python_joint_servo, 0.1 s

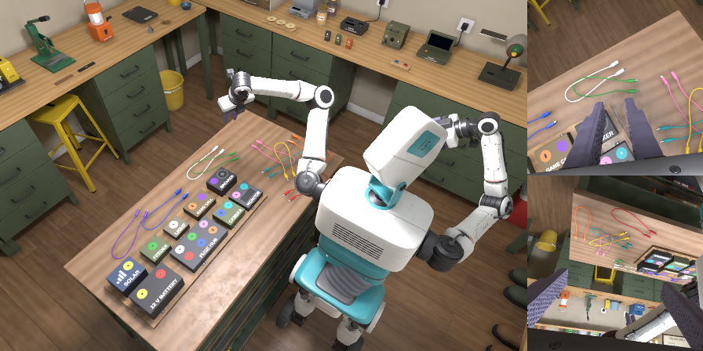R joints 85 20 -33 95 111 -96 -17, 381 21 380, -15 78 -61, -98 -19 0, 128. L joints 125 18 47 101 73 99 -66, 118 650 351, 16 39 -91, 92 -39 0, 28. Torso joints 359. Base. Camera -711 -70 1325, 53 35 -77, 57 -82 1
right.servo_j([1.482, 0.344, -0.579, 1.651, 1.940, -1.683, -0.289])
right.gripper.move(0.128)
left.servo_j([2.186, 0.319, 0.827, 1.767, 1.282, 1.721, -1.156])
left.gripper.move(0.028)
torso.move(0.359)
base.move(0.000, 0.000, 0.000)

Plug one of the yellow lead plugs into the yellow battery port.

right.servo_j([1.481, 0.344, -0.579, 1.647, 1.940, -1.685, -0.292])
left.servo_j([2.132, 0.313, 0.897, 1.730, 1.286, 1.731, -1.094])
